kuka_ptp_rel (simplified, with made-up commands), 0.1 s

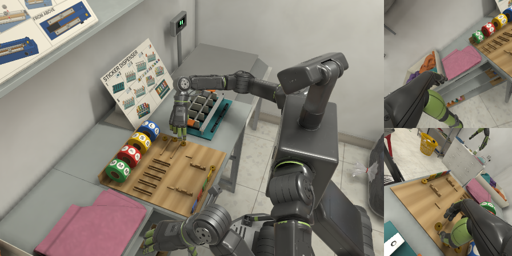R joints 67 38 -61 83 103 -84 -61, 485 -131 851, -1 0 -100, -20 98 1, 33, tips 15 23 124, 24 70 125, 7 71 125, -10 40 66, -22 40 59. L joints 140 107 -100 125 -91 95 -161, 311 440 1019, -1 0 -100, -100 0 1, 96, tips 15 12 123, 21 -106 124, 4 -106 125, -13 -107 122, -28 -104 102. Torso joints 327. Base. Camera 147 783 1792, 23 -70 -68, -95 -31 0

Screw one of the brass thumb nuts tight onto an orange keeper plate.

R: PTP_REL {A1 -0.51, A2 -0.26, A3 -0.81, A4 -0.70, A5 -0.09, A6 0.82, A7 -1.35}
R: GRIP(32.6)
L: PTP_REL {A1 -0.01, A2 0.01, A3 -0.03, A4 0.05, A5 -0.02, A6 -0.03, A7 0.04}
